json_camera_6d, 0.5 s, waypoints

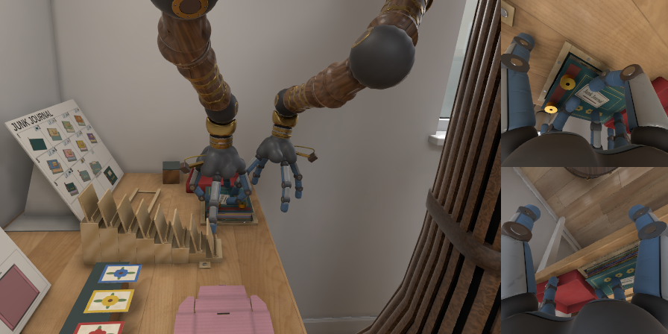R 56 79 1079, -19 95 25, -91 -8 -41, 195, tips 0 -110 179, 110 0 179, 0 110 179, -110 0 179. L -85 104 975, -5 90 44, -99 -9 6, 31, tips 0 25 159, 118 0 176, 0 -26 159, -119 0 176. Base. Camera 434, 6 -95 -30
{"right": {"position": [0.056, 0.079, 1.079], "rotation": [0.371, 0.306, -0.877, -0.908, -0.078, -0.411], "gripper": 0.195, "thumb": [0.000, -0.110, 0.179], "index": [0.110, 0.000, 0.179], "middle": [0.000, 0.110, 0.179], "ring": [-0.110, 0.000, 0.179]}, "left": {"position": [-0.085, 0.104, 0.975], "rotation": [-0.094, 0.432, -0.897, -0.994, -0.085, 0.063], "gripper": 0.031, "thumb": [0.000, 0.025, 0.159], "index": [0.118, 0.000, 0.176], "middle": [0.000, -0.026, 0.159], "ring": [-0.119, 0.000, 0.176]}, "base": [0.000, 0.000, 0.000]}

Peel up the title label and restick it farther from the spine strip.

{"right": {"position": [0.058, 0.082, 1.080], "rotation": [0.371, 0.302, -0.878, -0.915, -0.041, -0.401], "gripper": 0.186, "thumb": [0.000, -0.110, 0.179], "index": [0.110, 0.000, 0.179], "middle": [0.001, 0.096, 0.184], "ring": [-0.110, 0.000, 0.179]}, "left": {"position": [-0.086, 0.106, 0.976], "rotation": [-0.092, 0.431, -0.897, -0.995, -0.082, 0.062], "gripper": 0.016, "thumb": [0.000, 0.014, 0.154], "index": [0.117, 0.000, 0.176], "middle": [0.000, -0.007, 0.149], "ring": [-0.116, 0.000, 0.176]}, "base": [0.000, 0.000, 0.000]}
